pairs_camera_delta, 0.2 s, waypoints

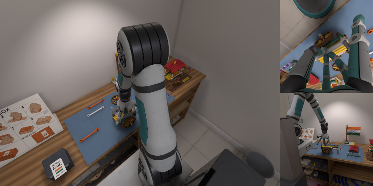R -84 133 879, 0 67 74, -63 -57 52, 9, tips 0 -11 147, 100 -33 140, 7 10 146, -8 10 146, -100 -33 140. Base. Camera 887, 0 -67 -74

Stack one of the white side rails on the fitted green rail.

position x=+0 y=+9 z=+10 grip=-1 thumb thumb_x=+0 thumb_y=+0 thumb_z=-1 index index_x=+0 index_y=+0 index_z=+0 middle middle_x=+0 middle_y=+1 middle_z=+0 ring ring_x=-1 ring_y=+0 ring_z=+0 little little_x=+0 little_y=+0 little_z=+0 | base forward=+0 left=+0 turn_left=+0.0
